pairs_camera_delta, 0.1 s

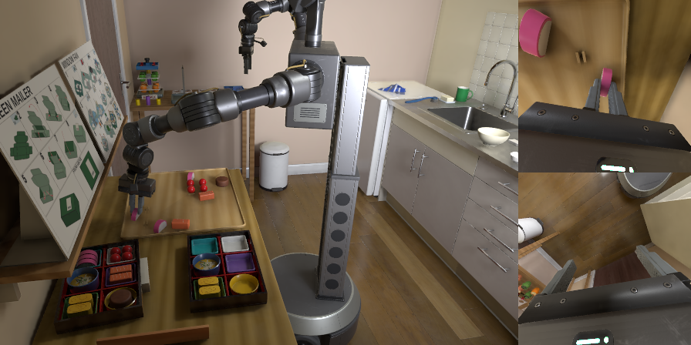R -59 -533 2039, -2 90 43, -11 43 -90, 110. L -422 127 1358, -17 88 44, -98 -20 1, 15. Base. Camera 753, 2 -90 -43

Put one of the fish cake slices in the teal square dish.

R: position x=+0 y=+0 z=+0 | L: position x=+12 y=-27 z=-22 rotation rx=+0.0 ry=+1.4 rz=+0.6 grip=-1 | base forward=+0 left=+0 turn_left=+0.0
